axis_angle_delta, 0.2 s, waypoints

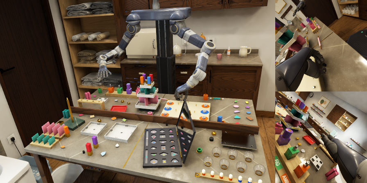R 522 -238 133, 36 30 -88, 68 57 47, 30, tips 55 104 75, 27 143 97, 4 153 102, -18 145 98, -40 123 85. L 424 362 26, 1 -4 -100, -18 98 -4, 22, tips 15 -29 124, 24 -65 125, 6 -65 125, -10 -40 66, -21 -39 60. Base. Camera 1787 873 752, -77 -50 -40, -51 86 -9

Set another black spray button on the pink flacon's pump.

right position: 0.0 0.0 0.0; gripper: 3.0; thumb: 0.0 0.0 0.0; middle: 0.0 0.0 0.0; ring: 0.0 0.0 0.0; little: 0.1 0.0 0.0
left position: -0.1 0.0 -0.9; gripper: 1.4; thumb: 0.0 -0.5 0.0; index: 0.0 0.5 0.0; middle: 0.0 0.4 0.0; ring: 0.0 0.0 0.0; little: 0.0 0.0 0.0
